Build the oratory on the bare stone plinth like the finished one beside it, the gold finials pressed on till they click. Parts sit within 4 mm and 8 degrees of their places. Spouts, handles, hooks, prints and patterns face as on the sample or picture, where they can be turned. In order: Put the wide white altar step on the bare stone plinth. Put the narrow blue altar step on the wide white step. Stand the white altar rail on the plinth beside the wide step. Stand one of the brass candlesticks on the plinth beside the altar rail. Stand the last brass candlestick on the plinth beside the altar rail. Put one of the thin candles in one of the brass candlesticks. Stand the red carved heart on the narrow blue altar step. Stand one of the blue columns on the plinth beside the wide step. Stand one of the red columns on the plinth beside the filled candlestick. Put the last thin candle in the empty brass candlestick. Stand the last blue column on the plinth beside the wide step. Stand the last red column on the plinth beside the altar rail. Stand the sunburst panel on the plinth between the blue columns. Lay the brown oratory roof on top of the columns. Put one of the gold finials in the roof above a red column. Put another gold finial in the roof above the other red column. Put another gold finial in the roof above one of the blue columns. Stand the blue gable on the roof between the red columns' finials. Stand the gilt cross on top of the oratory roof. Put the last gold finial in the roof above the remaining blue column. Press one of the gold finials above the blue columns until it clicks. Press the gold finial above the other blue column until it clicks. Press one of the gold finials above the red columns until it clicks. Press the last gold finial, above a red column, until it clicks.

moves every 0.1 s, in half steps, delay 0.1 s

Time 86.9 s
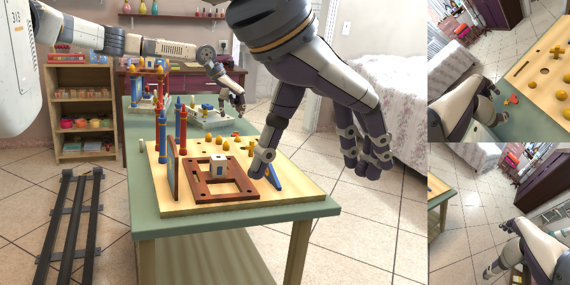C522 R525542328500600500596500527096t515488623i521606624m504606625r487607622l472604602e436486271 L518595533499599489400500508029t515483624i515423625m506456575r490460566l479461560e415537531

L520542475499508499500
L509530492499504499500
L500516497
hold
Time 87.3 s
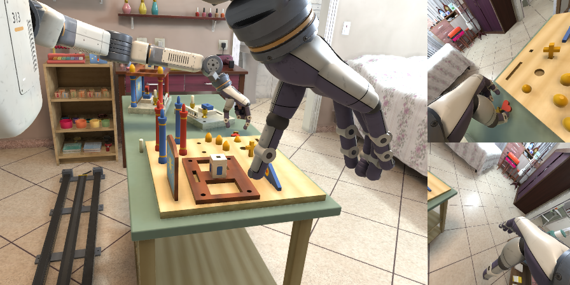C522 R525542328500600500596500527096t515488623i521606624m504606625r487607622l472604602e436486271 L521601529498599488401500512029t515483625i515423625m506456575r490460566l478461560e418540529

hold
hold
L501504501
L501512501
L500520500
